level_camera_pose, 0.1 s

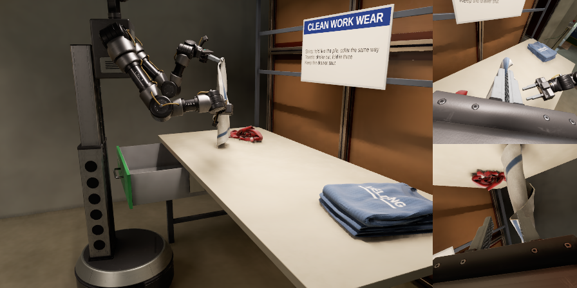R 41 289 1805, 20 36 91, -98 1 21, 44. L 10 20 2015, 80 36 -48, -52 0 -86, 3. Base. Camera 1340, 0 24 97, 100 1 0
R510572701520536591402501521044 L502505754580536452448500414003 B500500500

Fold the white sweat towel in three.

L502505754580536452448500414000
